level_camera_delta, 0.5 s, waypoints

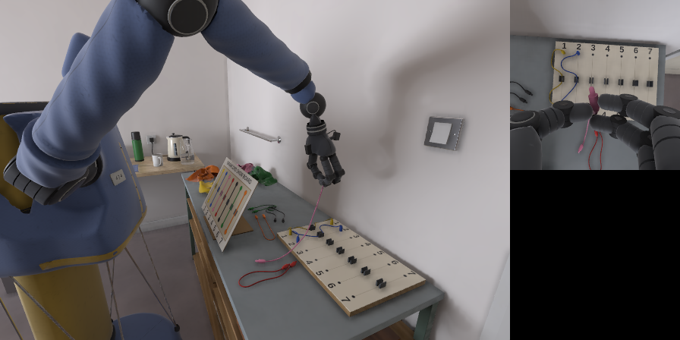R 236 282 768, 24 97 9, 38 -1 -93, 1, tips 0 -15 159, 15 13 160, -15 4 159. Base. Camera 566, 0 29 96, 100 1 0

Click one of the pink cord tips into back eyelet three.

R509510503501500500499t500501499i500498499m500500500 B500500500
